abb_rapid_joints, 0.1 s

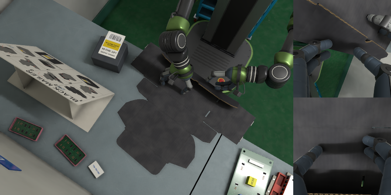R joints -12 11 76 37 -69 90, 570 -59 821, 24 -3 -97, -1 -100 3, 74, tips 0 -45 146, 12 44 147, -12 48 147. L joints 5 -5 87 77 -73 81, 482 74 849, 24 -53 -82, 22 -79 57, 39, tips 0 29 145, 12 -26 146, -12 -28 147. Torso joints 715. Base. Camera 964 36 1812, -28 -16 -95, -53 85 1
T_ROB_R: MoveAbsJ [-12.5,10.8,76.0,37.3,-68.7,89.7], vmax, fine, tool0;
T_ROB_R: g_MoveTo 74.2;
T_ROB_R: Set_thumb [0.0,-45.2,145.5];
T_ROB_R: Set_index [11.5,43.9,146.8];
T_ROB_R: Set_middle [-11.5,48.1,146.9];
T_ROB_L: MoveAbsJ [4.5,-5.4,86.6,77.0,-73.2,80.9], vmax, fine, tool0;
T_ROB_L: g_MoveTo 38.6;
T_ROB_L: Set_thumb [0.0,28.9,145.4];
T_ROB_L: Set_index [11.5,-25.5,145.7];
T_ROB_L: Set_middle [-11.5,-28.1,146.7];
Set_torso [714.9];
Set_base [0.0,0.0,0.0];

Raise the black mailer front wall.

T_ROB_R: MoveAbsJ [-12.4,10.8,74.8,37.3,-68.6,89.1], vmax, fine, tool0;
T_ROB_R: g_MoveTo 65.9;
T_ROB_R: Set_thumb [0.0,-37.7,145.5];
T_ROB_R: Set_index [11.5,38.9,146.8];
T_ROB_R: Set_middle [-11.5,45.1,146.9];
T_ROB_L: MoveAbsJ [4.5,-4.8,84.9,77.5,-73.1,79.9], vmax, fine, tool0;
T_ROB_L: g_MoveTo 50.6;
T_ROB_L: Set_thumb [0.0,29.2,145.9];
T_ROB_L: Set_index [11.5,-49.0,148.7];
T_ROB_L: Set_middle [-11.5,-28.3,146.7];
Set_torso [713.9];
